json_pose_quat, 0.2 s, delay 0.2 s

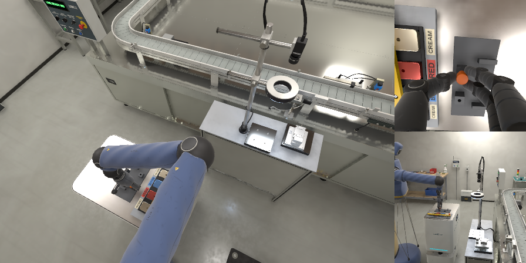R 612 7 9, 0 1 -100, 30 95 1, 11, tips 0 -17 175, 15 18 178, -15 15 177. Base. Camera 361 -469 1111, 49 12 -86, 13 -99 -7
{"arm": {"position": [0.612, 0.007, 0.009], "rotation": [0.000, -0.154, -0.988, -0.003], "gripper": 0.011, "thumb": [0.000, -0.017, 0.175], "index": [0.015, 0.018, 0.178], "middle": [-0.015, 0.015, 0.177]}, "base": [0.000, 0.000, 0.000]}

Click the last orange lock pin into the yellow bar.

{"arm": {"position": [0.597, -0.003, 0.043], "rotation": [0.001, -0.154, -0.988, 0.001], "gripper": 0.000, "thumb": [0.000, -0.003, 0.169], "index": [0.015, 0.003, 0.173], "middle": [-0.015, 0.005, 0.173]}}
